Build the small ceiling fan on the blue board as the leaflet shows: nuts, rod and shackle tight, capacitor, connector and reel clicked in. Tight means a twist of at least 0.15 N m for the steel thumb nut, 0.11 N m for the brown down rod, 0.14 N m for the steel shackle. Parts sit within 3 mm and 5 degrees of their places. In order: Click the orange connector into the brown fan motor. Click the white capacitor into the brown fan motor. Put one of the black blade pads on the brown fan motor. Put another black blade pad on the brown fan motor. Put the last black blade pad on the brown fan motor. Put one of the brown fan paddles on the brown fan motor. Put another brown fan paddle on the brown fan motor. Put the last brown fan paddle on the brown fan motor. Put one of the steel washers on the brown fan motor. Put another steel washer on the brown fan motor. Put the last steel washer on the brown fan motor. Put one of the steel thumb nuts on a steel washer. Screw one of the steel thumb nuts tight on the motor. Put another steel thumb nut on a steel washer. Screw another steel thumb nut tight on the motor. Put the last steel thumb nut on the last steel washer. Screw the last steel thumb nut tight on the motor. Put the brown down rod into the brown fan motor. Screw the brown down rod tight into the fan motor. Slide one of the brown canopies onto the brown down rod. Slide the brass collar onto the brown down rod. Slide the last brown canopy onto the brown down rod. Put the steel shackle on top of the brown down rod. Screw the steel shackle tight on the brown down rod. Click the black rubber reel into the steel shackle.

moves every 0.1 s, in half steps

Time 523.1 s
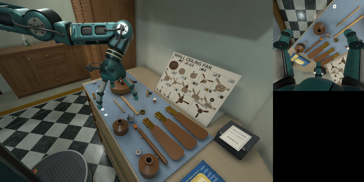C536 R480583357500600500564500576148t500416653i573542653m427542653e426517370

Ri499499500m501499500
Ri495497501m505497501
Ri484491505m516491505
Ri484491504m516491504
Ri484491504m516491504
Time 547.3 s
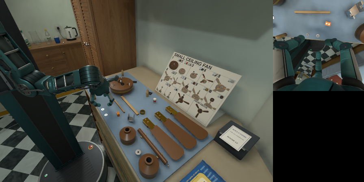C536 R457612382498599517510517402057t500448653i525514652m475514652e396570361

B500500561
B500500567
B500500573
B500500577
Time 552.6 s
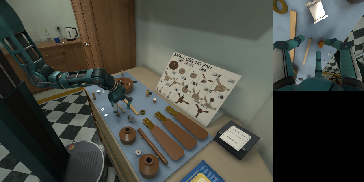C536 R475630384500600500408500462057t500448653i525514652m475514652e393572380

R502534500
R500526500
R500514500
hold
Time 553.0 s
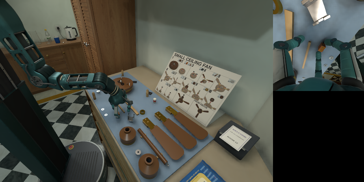C536 R475636385500600500407500463057t500448653i525514652m475514652e393572380

R500502500
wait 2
Ri493496501m508496501
Rm506496502
Ri494496501m506496501
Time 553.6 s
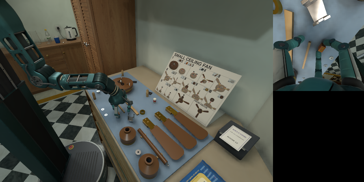C536 R475636385500600500407500463052t500448653i522513653m478513653e393572380

Ri493496501m507496501
Ri493496501m508496500
Rm507496500
Ri493496500m508495499
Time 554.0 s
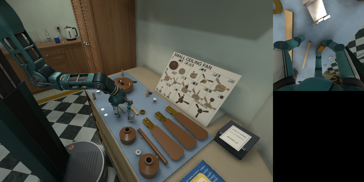C536 R475636385500600500407500463045t500448653i517510656m483510656e393572380

Ri492495499m510494498
hold
hold
Ri491495497
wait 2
R500500500
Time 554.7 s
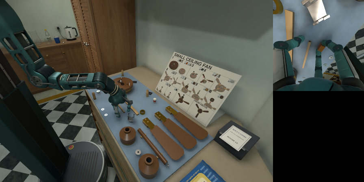C536 R475635385500600500407500463044t500448653i517510657m483510658e393572380

R500494500
R500480500
R500468500
R500466500
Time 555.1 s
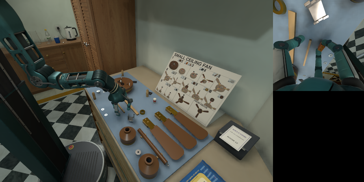C536 R475632385500600500407500463044t500448653i517510658m483510658e393572380

R500474500
R500486500
hold
hold
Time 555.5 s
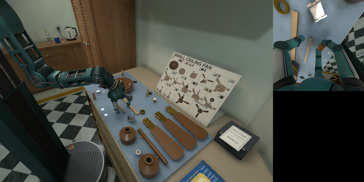C536 R475628385500600500407500463044t500448653i517510658m483510658e393572380

hold
hold
hold
hold
R500496512501494504500
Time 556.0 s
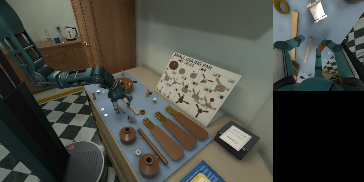C536 R475628385500600500407500462044t500448653i517510658m483510658e393572380

R500490528503484508500
R499482553504468512500
R497474575502454514500
R495466596500442514500
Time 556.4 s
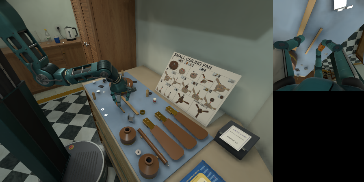C536 R475624397491600500421493439044t500448653i517510658m483510658e399571381

R495458606500434512500
R495450610501430508500
R493444610503432506500
R493442610505430503500
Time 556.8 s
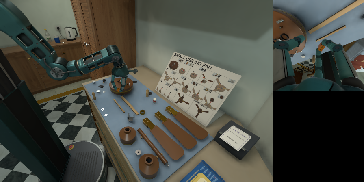C536 R473613421487599494461490408044t500448653i517510658m483510658e410567388

R493444606506430501500
R492454602508428501500
R490468598508424501500
R487494593512426498500
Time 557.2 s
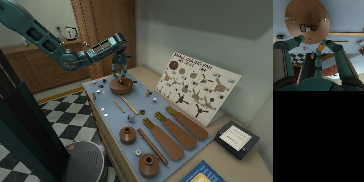C536 R472605440490599493508494401044t500448653i517510658m483510658e420560399

R484522585516432498500
R482546569518444495500
R481558553519458493500
R485550534515472494500
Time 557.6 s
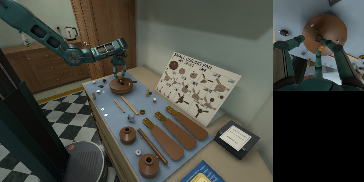C536 R468615456496600502551504414044t500448653i517510658m483510658e423557406

R491536520510484497500
R495518509506494497500
hold
hold
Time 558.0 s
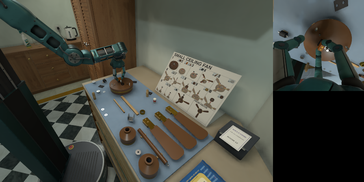C536 R467618458497600505555506417044t500448653i517510658m483510658e422557406

hold
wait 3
R500504500502500498500
R500510498503498495500
R500512498503498495500
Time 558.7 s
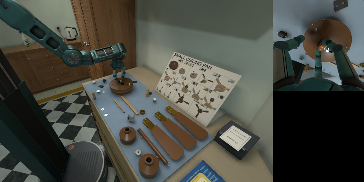C536 R467619458499600507555506417044t500448653i517510658m483510658e421558406

R500512498501500496500
R500510500
R500506500
hold
